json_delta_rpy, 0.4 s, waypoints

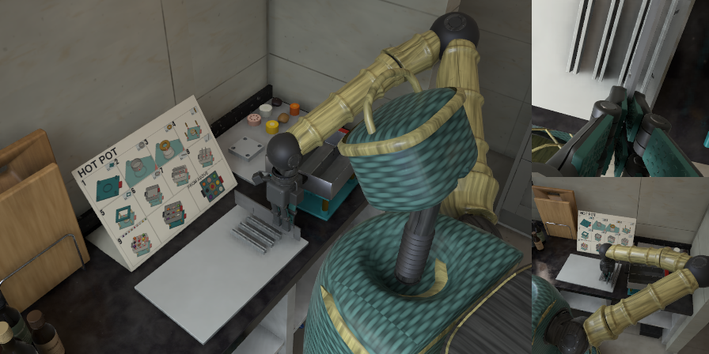R 497 -131 91, -1 1 -100, 17 -98 -1, 3. Base. Camera -230 523 1121, 58 -47 -67, -64 -77 -1

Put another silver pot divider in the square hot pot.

{"arm": {"position": {"x": 6.0, "y": -31.9, "z": 91.7}, "rotation": {"roll": -0.8, "pitch": -0.1, "yaw": 0.0}, "grip": 0.00}, "base": {"forward": 0.1, "left": 0.0, "turn_left": 0.0}}
